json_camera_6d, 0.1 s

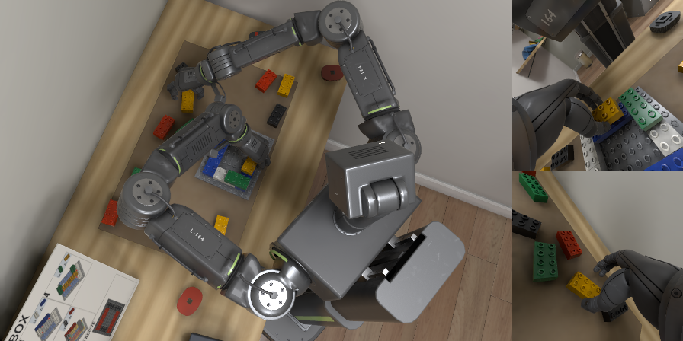R -190 -207 1393, -9 27 96, -100 -4 -8, 51, tips 13 8 104, 20 71 106, 5 71 105, -8 34 55, -18 33 50. L -11 -24 1335, -10 28 96, -91 -42 3, 27, tips 12 -19 104, 20 -58 105, 5 -58 105, -9 -36 47, -18 -35 43. Base. Camera 1346, 10 -27 -96
{"right": {"position": [-0.190, -0.207, 1.393], "rotation": [-0.016, 0.961, -0.277, -0.996, -0.041, -0.085], "gripper": 0.051, "thumb": [0.013, 0.008, 0.104], "index": [0.020, 0.071, 0.106], "middle": [0.005, 0.071, 0.105], "ring": [-0.008, 0.034, 0.055], "little": [-0.018, 0.033, 0.050]}, "left": {"position": [-0.011, -0.024, 1.335], "rotation": [-0.405, 0.866, -0.292, -0.909, -0.417, 0.026], "gripper": 0.027, "thumb": [0.012, -0.019, 0.104], "index": [0.020, -0.058, 0.105], "middle": [0.005, -0.058, 0.105], "ring": [-0.009, -0.036, 0.047], "little": [-0.018, -0.035, 0.043]}, "base": [0.000, 0.000, 0.000]}

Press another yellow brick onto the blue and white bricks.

{"right": {"position": [-0.190, -0.207, 1.393], "rotation": [-0.016, 0.962, -0.274, -0.995, -0.041, -0.086], "gripper": 0.051, "thumb": [0.013, 0.007, 0.104], "index": [0.021, 0.071, 0.106], "middle": [0.005, 0.071, 0.105], "ring": [-0.008, 0.034, 0.055], "little": [-0.018, 0.033, 0.050]}, "left": {"position": [-0.015, -0.016, 1.348], "rotation": [-0.402, 0.868, -0.290, -0.910, -0.413, 0.025], "gripper": 0.012, "thumb": [0.013, -0.035, 0.100], "index": [0.019, -0.050, 0.103], "middle": [0.005, -0.049, 0.102], "ring": [-0.009, -0.036, 0.047], "little": [-0.018, -0.035, 0.043]}, "base": [0.000, 0.000, 0.000]}
